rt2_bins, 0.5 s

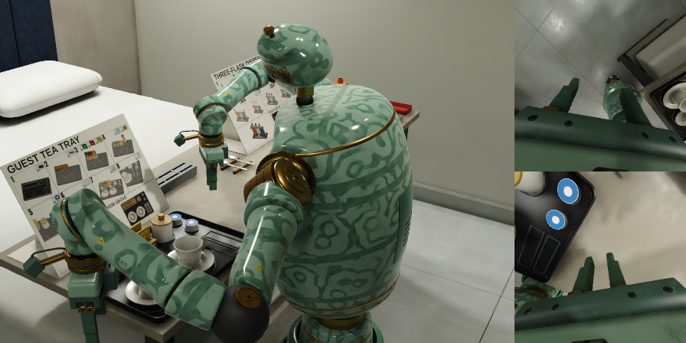R 411 -194 102, 1 0 -100, 56 -83 0, 22. L 329 532 197, 0 0 -100, 38 -93 0, 70. Base. Camera -199 1261 903, 28 -85 -44, -95 -31 0

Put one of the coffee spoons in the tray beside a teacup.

0 144 32 119 130 128 58 203 128 128 128 128 128 128 93 128 128 128
